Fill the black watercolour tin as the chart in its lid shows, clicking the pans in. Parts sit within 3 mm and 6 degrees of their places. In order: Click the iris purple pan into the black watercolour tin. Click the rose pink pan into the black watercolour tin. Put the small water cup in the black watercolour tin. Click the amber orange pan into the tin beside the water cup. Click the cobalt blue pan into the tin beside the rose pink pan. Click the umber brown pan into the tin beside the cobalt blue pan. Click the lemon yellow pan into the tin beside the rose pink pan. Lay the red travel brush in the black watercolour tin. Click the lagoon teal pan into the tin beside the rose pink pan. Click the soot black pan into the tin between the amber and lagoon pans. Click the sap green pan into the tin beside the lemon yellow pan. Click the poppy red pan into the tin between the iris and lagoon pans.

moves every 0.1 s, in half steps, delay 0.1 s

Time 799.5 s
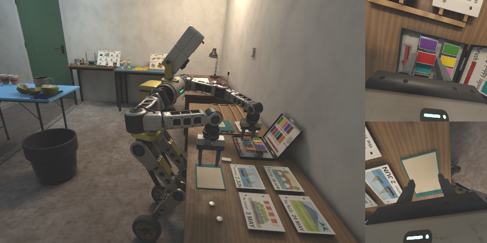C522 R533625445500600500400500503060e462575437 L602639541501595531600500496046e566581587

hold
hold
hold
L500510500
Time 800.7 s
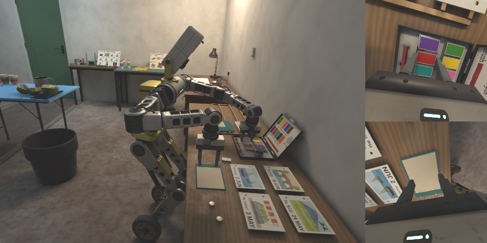C522 R533625445500600500400500503060e462575437 L602643541502595532600499496046e566584586

L500534500
L500524500
L500514500
L500506500
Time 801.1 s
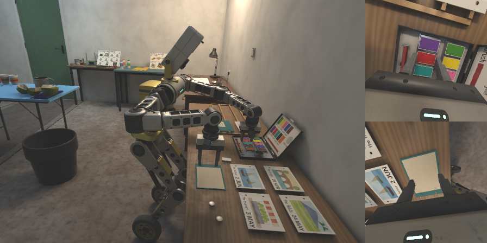C522 R533625445500600500400500503060e462575437 L602643541502595532600500496046e565584586

L500500500
L500498500
hold
hold
L500496500
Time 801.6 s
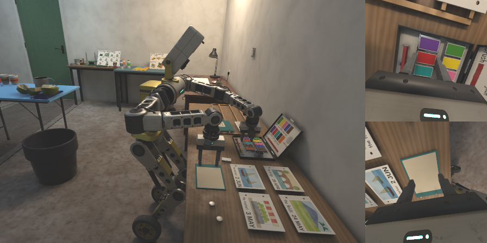C522 R533625445500600500400500503060e462575437 L602643541501595531600500496046e566584586

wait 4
L500496500498500499510
L500496500498500499508
hold
hold
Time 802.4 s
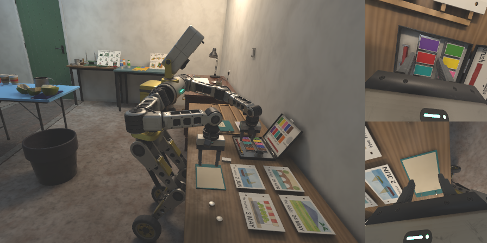C522 R533625445500600500400500503060e462575437 L602643541502595531600500496054e566584587

L500490500e503484499
L498468499e503478502
L499440502497500501506e508470514
L498418508492500502500e516460532
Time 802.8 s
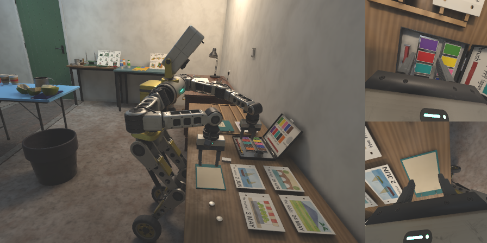C522 R533625445500600500400500503060e462575437 L602636541501595530600500496060e567579588

L493410524487500499500e526454560
L485416542484500500500e529454587
L481438563483500502500e524458608
L476466580483500502500
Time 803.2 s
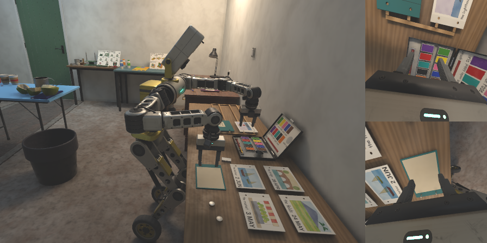C522 R533625445500600500400500503060e462575437 L599618550502598519600499496060e573569607

L471488592482498504500
L469498595482498504500
L472504590483500502500
L475504582487500502500
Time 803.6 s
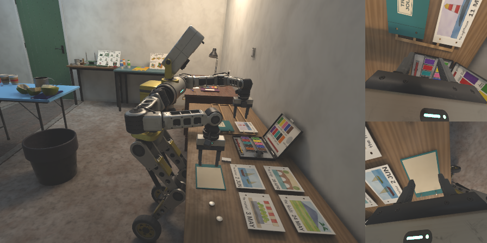C522 R533625445500600500400500503060e462575437 L594616567501600507600499496060e573570629

L481502567492500502500
L485502547495500502500
L492502527
hold
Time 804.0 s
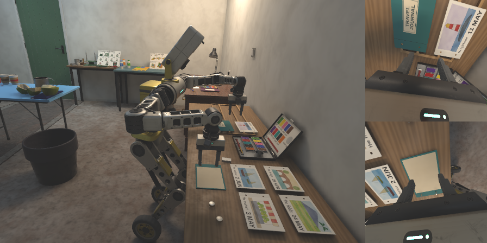C522 R533625445500600500400500503060e462575437 L590617581500600500600500497060e568573648

L499500502
hold
hold
hold
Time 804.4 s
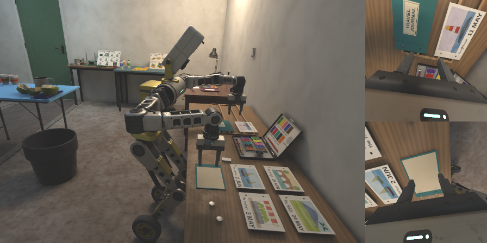C522 R533625445500600500400500503060e462575437 L589617581500600500600500496060e568573649

hold
hold
hold
hold
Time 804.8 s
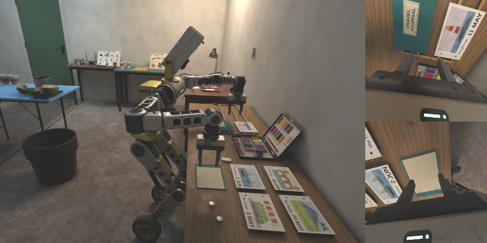C522 R533625445500600500400500503060e462575437 L590617581500600500600500497060e568573649

done
